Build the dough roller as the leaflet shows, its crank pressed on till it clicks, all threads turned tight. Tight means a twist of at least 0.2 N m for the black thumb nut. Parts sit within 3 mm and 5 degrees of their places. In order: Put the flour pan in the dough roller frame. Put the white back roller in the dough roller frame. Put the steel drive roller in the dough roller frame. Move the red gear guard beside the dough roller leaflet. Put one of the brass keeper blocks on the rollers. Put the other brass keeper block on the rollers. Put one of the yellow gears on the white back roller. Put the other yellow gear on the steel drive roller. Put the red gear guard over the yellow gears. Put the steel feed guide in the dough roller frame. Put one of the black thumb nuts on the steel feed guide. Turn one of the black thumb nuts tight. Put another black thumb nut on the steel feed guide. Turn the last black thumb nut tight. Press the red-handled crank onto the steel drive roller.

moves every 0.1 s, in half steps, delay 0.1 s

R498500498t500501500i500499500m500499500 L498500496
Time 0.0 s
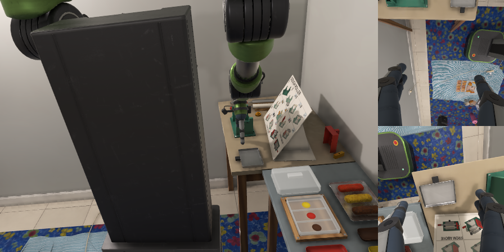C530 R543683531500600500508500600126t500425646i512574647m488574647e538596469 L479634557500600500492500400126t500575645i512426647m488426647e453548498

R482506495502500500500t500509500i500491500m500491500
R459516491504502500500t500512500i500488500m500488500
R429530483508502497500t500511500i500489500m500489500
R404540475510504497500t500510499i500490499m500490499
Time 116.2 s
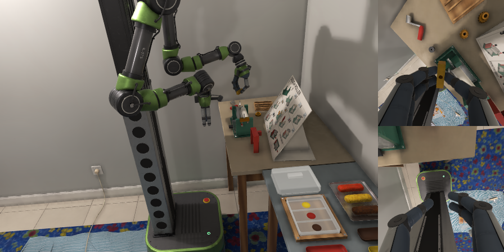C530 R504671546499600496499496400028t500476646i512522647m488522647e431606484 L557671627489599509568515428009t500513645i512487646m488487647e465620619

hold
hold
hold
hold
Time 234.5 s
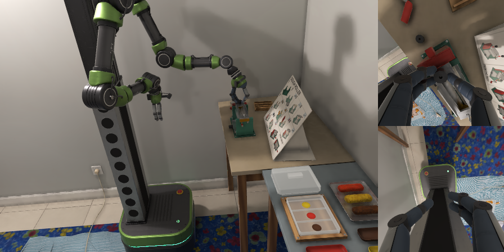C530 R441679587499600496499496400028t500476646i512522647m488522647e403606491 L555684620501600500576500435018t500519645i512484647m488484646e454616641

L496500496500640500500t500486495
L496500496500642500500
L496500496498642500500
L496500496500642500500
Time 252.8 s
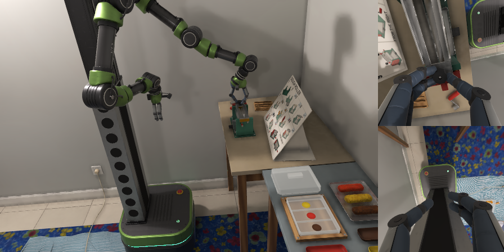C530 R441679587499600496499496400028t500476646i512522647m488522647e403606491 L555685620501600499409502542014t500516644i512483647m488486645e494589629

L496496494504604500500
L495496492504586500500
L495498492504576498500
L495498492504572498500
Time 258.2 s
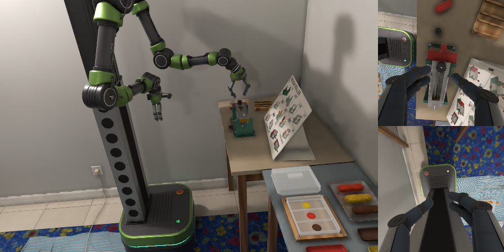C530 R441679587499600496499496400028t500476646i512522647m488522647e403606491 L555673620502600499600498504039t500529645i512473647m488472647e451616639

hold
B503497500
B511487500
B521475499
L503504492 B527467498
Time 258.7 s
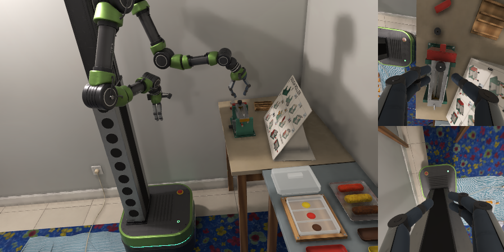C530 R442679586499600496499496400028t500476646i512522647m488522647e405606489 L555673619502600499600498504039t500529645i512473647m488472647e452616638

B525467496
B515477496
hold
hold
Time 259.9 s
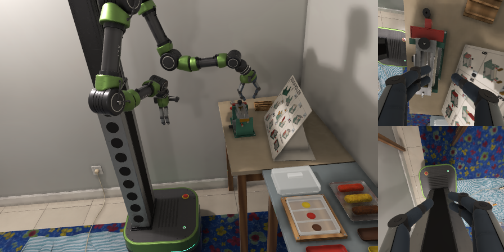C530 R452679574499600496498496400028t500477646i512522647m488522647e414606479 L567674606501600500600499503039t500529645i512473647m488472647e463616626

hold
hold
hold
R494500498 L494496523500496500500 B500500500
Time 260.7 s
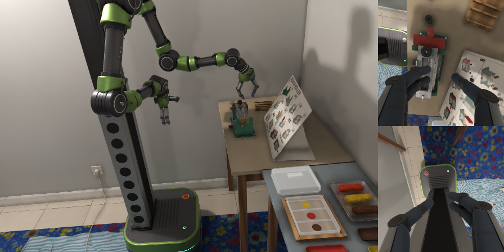C530 R453679574499600496498496400028t500477646i512522647m488522647e415607479 L565673613502600499600499508039t500529645i512473647m488472647e460617628

L462500633500472500500
L455526628500468500500
L456554610500466500500
L458588581502466502500
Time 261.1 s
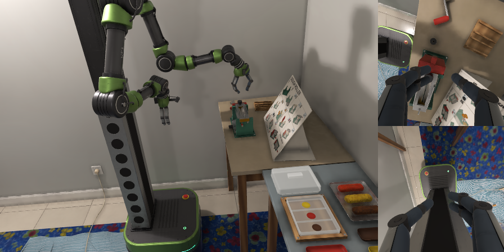C530 R452679574499600496499496400028t500477646i512522647m488522647e416607478 L560672633501600499598499522039t500529645i512473647m488472647e453619632

L458612553502466502500
L460622525502470500500
L462622507502472500500
L467604494500478500500
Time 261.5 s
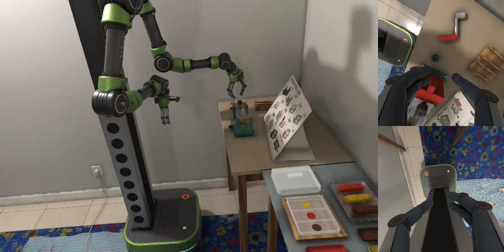C530 R453679574499600496499496400028t500477646i512522647m488522647e416607479 L554688645500600499592500540039t500529645i512473647m488472647e450619634

L475582492500484500500
L485550493
hold
L496508496
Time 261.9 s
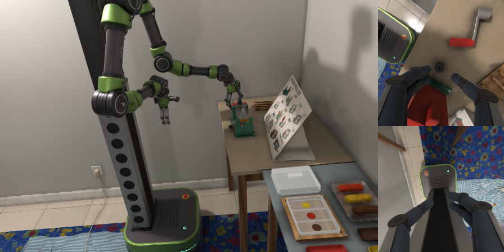C530 R452679574499600496499496400028t500477646i512522647m488522647e416607478 L550703645500600499587500549039t500529645i512473647m488472647e450619633

hold
hold
hold
hold
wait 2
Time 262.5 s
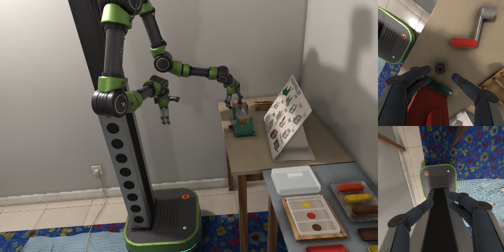C530 R452679574499600496499496400028t500476646i512522647m488522647e416607478 L549704645500600499587500549039t500529645i512473647m488472647e450619633

hold
L500500498
hold
hold
L498500498
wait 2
L496516494
L497534492502500500500
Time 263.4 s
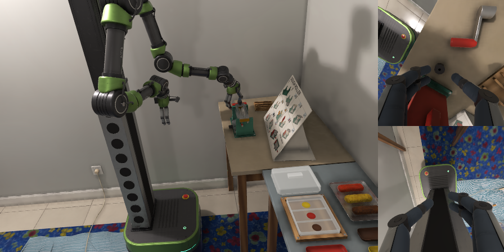C530 R452679574499600496499496400028t500476646i512522647m488522647e416607479 L550704645500600499587500549039t500529645i512473647m488472647e450619633

L497544492
L498544494
L498540496
L496536496
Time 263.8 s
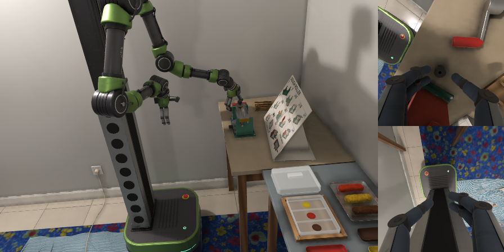C530 R452679574499600496499496400028t500477646i512522647m488522647e416607479 L550709644500600500587500549039t500529645i512473647m488472647e453619633

hold
hold
hold
hold
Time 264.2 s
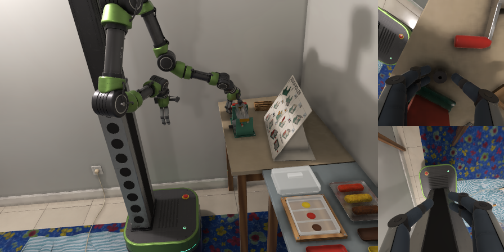C530 R452679574499600496499496400028t500477646i512522647m488522647e416607478 L550714644500600500587500549039t500529645i512473647m488472647e455618633

L498502498
hold
hold
hold
Lt500496500i500505500m500505500
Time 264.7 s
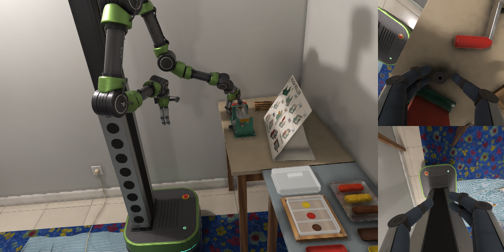C530 R452679574499600496499496400028t500477646i512522647m488522647e416607478 L550714644500600500587500549039t500529645i512473647m488472647e455618633

hold
Lt500496500i500505500m500505500
Lt500496501i500505500m500505500
Lt500496501i500505500m500505500
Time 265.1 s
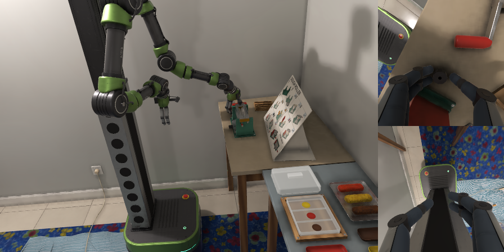C530 R452679574499600496499496400028t500476646i512522647m488522647e416607478 L550714644500600500587500549030t500525645i512478647m488477647e455618633

Lt500496500i500505500m500505500
Lt500494500i500505500m500505500
Lt500494500i500505500m500505500
Lt500499500i500505500m500505500
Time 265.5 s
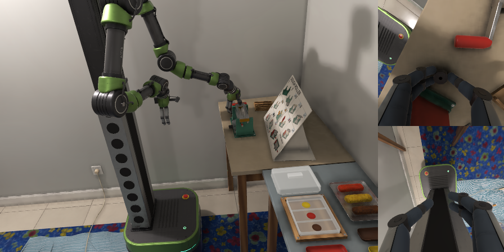C530 R452679574499600496499496400028t500477646i512522647m488522647e416607479 L550714644500600500587500549020t500520646i512483647m488483647e455618633

Lt500497499i500503499m500503499
Lt500490496i500507497m500507497
Lt500484493i500510495m500510495
Li500510496
Lt500485494i500511496m500511496
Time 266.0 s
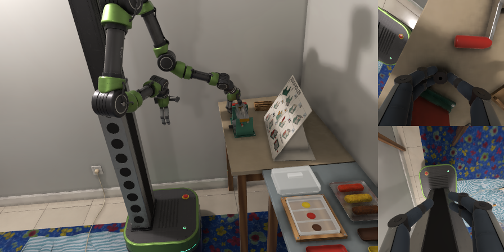C530 R452679574499600496499496400028t500477646i512522647m488522647e416607479 L549714644500600500587500549016t500518645i512485646m488484646e455618633

Li500512496m500512496
hold
hold
L498482496
L496460498
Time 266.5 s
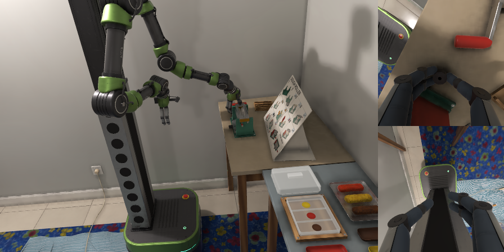C530 R452679574499600496499496400028t500477646i512522647m488522647e416607478 L550714644500600500587500549016t500517644i512484646m488484646e455618633

L490432503496496498500
L483414511490488495500
L470400524473472488500
L460396533458454481500
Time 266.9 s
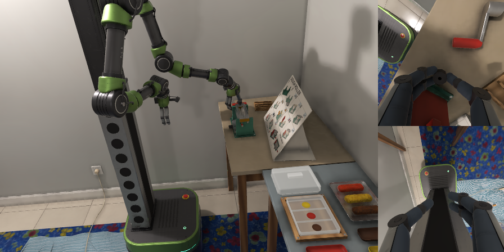C530 R452679574499600496499496400028t500477646i512522647m488522647e416607478 L549705645501600498586500551016t500517644i512484646m488484646e450619633

L468400524446442478500
L484406507440436476500
L505414490438434477500
L516420477436432477500
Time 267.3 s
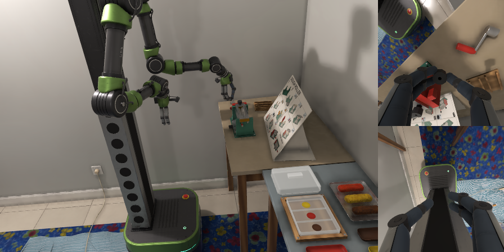C530 R452679574499600496499496400028t500476646i512522647m488522647e416607479 L544689648516596475569507572016t500517644i512484646m488484646e437620633

L522424472436432477500
L522426470436432477500
L522428468438432477500
L522430468438430479500
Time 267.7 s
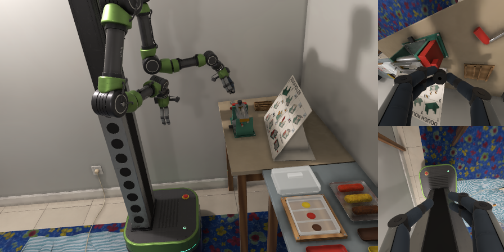C530 R452679574499600496499496400028t500477646i512522647m488522647e416607479 L548676644541579455541529587016t500517644i512484646m488484646e432620632

L518440467439430482500
L514448467437428485500t500487495m500513495
L507462465437428491500
L503472466439426494500
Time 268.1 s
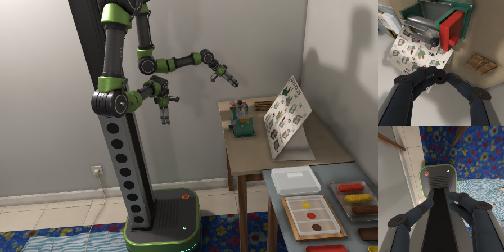C530 R452679574499600496499496400028t500477646i512522647m488522647e416607479 L552665640566557452512555583016t500517644i512485646m488484646e426620631

L499480466440426496500
L499484466440424498500
L497486466440424498500
L499486466440426498500
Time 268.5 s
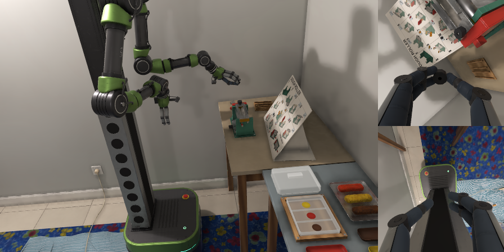C530 R452679574499600496499496400028t500476646i512522647m488522647e416607479 L553661635585541467484579559016t500517644i512485646m488484646e421619632

L497486466440426500500
L495488466438426501500
L492490467438424503500
L488494467438424503500
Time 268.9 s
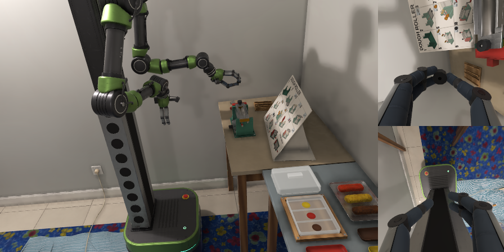C530 R452679574499600496499496400028t500477646i512522647m488522647e416607479 L554658630593534492468593519015t500517644i512485646m488484646e419619634

L484498467440424504500
L482500467440426506500
L478502470440426508500
L478502470440426508500
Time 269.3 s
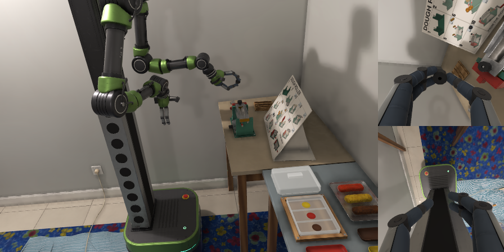C530 R452679574499600496499496400028t500477646i512522647m488522647e416607479 L552658626591538519467591474015t500517644i512485646m488484646e421619637

L478502470438426507500
L480502467440424506500
L479504465438424509500
L483506461441426510500
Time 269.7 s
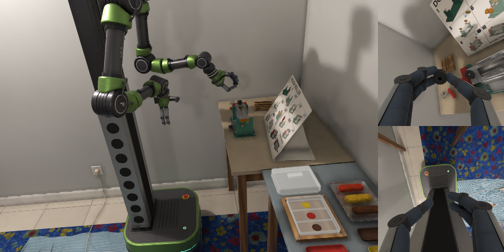C530 R452679574499600496499496400028t500476646i512522647m488522647e416607479 L549658622577551538483574435015t500517644i512485646m488484646e425619637

L488514453441426512500
L496522440441426514500
L503530430441426516500
L506534423439426519500t500488496i500513495
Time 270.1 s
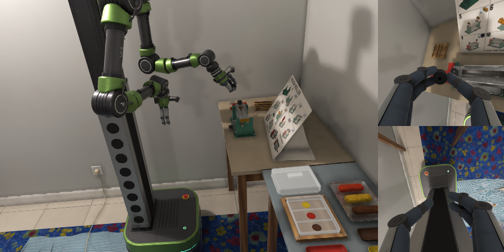C530 R452679574499600496499496400028t500477646i512522647m488522647e416607479 L546660616555570546511549413015t500517644i512485646m488484646e432620635

L508536419439426519500
L510536419439426519500
L510538417441426520500
L514542415441428520500
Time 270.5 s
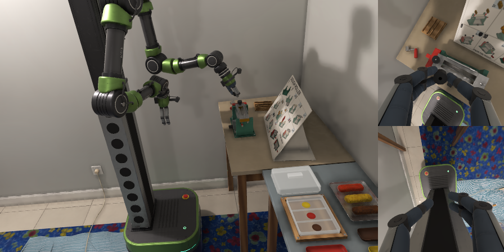C530 R452679574499600496499496400028t500477646i512522647m488522647e416607479 L547666604529588537543522413016t500518645i512485646m488485646e442620631

L523548410443432520500
L533552405445436520500
L536546413455448517500
L533536429467462514500
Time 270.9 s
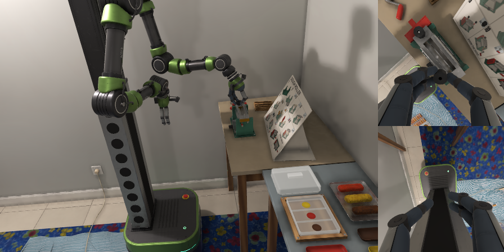C530 R452679574499600496499496400028t500477646i512522647m488522647e416607479 L550673590508599515573504431016t500518645i512485646m488485646e452619627

L521522454480478507500
hold
L499504490496496500500
hold
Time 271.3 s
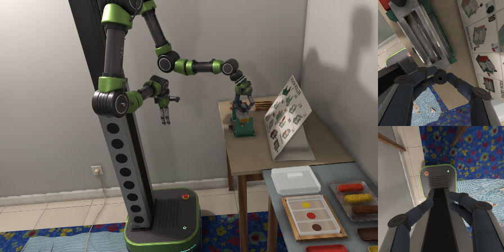C530 R452679574499600496499496400028t500477646i512522647m488522647e416607479 L555678581500600501583500444016t500518645i512485646m488485646e459617623

L496502498
hold
hold
hold
hold
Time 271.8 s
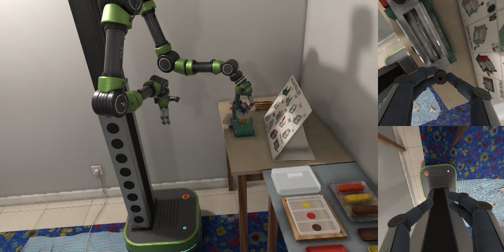C530 R452679574499600496499496400028t500477646i512522647m488522647e416607479 L555678580500600500583500445016t500518645i512485646m488485646e459617623

L498506498
L498512500
L498516500
L498516500
L498516498
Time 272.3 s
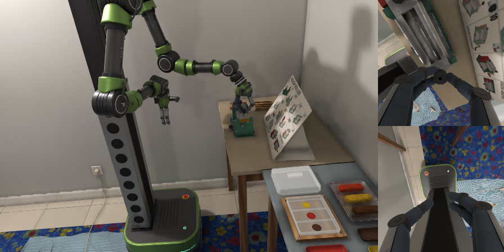C530 R452679574499600496499496400028t500477646i512522647m488522647e416607479 L555680581500600500583500445016t500518645i512485646m488485646e459617623

L498516498
hold
hold
hold
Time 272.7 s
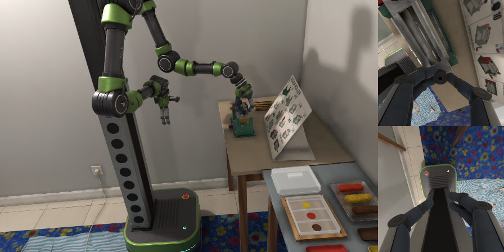C530 R452679574499600496499496400028t500477646i512522647m488522647e416607479 L555682581500600500583500445016t500518645i512485646m488485646e459617623

hold
L496506496
L496512496
L496516496
L498516498
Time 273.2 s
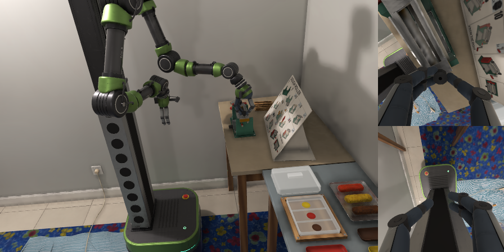C530 R452679574499600496499496400028t500477646i512522647m488522647e416607479 L555683581500600500583500445016t500518645i512485646m488485646e459617623

hold
L498506498
hold
hold
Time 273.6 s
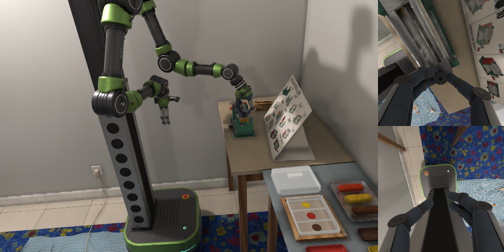C530 R452679574499600496499496400028t500477646i512522647m488522647e416607479 L555684581500600500583500445015t500518645i512485646m488485646e459617623

hold
L496502498500506500500
L496502498500538500500i500511495m500511496
L496502498500576500500
L496502498500610500500
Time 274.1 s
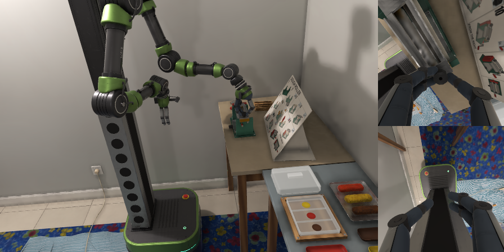C530 R452679574499600496499496400028t500477646i512522647m488522647e416607479 L555684581500600500578500437015t500518645i512486646m488485646e460617623

L496502498500630500500
L496502498500640500500
L496502498498644500500
L494502498498646500500i500510497m500509497
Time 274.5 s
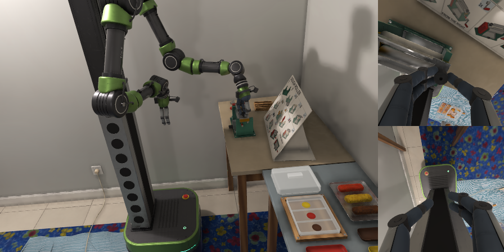C530 R452679574499600496499496400028t500476646i512522647m488522647e416607479 L555684581500600501521501402016t500519645i512486646m488486646e466615623

L494502500498646502500
L494502500500646502500
L494502502500646502500
L494502502502644502500
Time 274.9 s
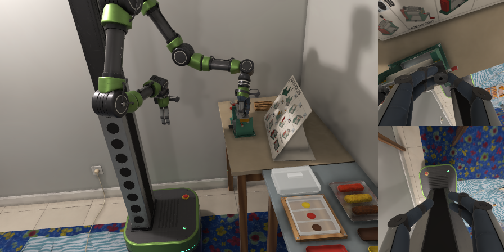C530 R452679574499600496499496400028t500477646i512522647m488522647e416607479 L555684581501600500445501417016t500519645i512486646m488485646e480609620

L494502502502644502500
L494500502502644504500
L492500505502646504500
L492500505502646502500
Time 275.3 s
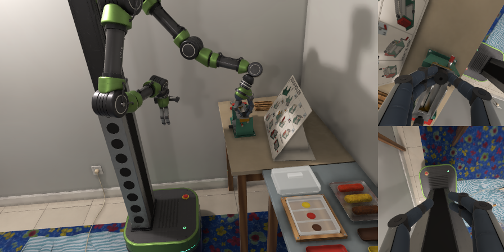C530 R452679574499600496499496400028t500476646i512522647m488522647e416607479 L555684581501600499402501480016t500519645i512486646m488486646e492599613

L494500504502646502500
L496500504504646500500
L498502502504646500500
L498502502504646498500
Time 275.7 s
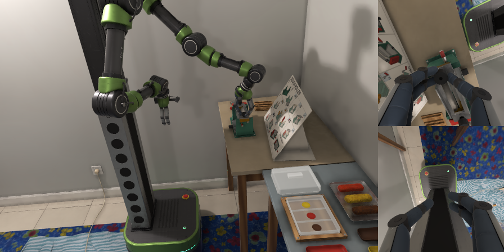C530 R452679574499600496499496400028t500476646i512522647m488522647e416607479 L555684581500600499417501556016t500518645i512486646m488486646e496593605

L500502502504646498500
L500502502504646498500
L500502500504646498500
L500502500504646498500
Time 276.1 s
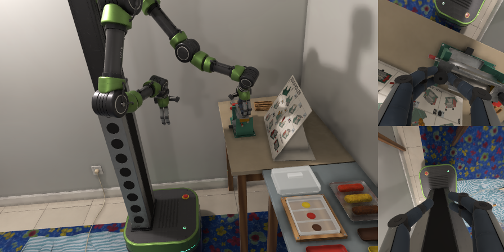C530 R452679574499600496499496400028t500476646i512522647m488522647e416607479 L555685581500600498482502598016t500518645i512486646m488485646e487600604

L500502500504646498500
L500502500502646498500
L500502498502646496500
L500502498502646496500
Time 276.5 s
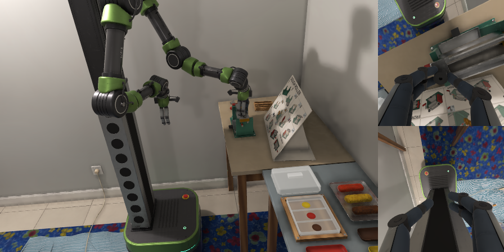C530 R452679574499600496499496400028t500477646i512522647m488522647e416607479 L555685581498600499557502582016t500518645i512486646m488485646e474609609

L500502498502644496500
L498502498500642496500
L498502498500638496500
L500502498500614496500
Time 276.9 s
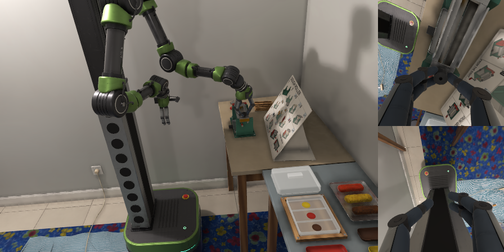C530 R452679574499600496499496400028t500476646i512522647m488522647e416607479 L555685581498600500598502517016t500518645i512486646m488485646e463615618

L500502498500572494500
hold
hold
hold
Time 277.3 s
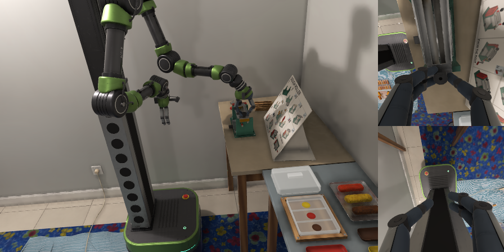C530 R452679574499600496499496400028t500476646i512522647m488522647e416607479 L555685581500600500597500477016t500518645i512486646m488485646e459617622

L500502498500502500500
hold
hold
hold
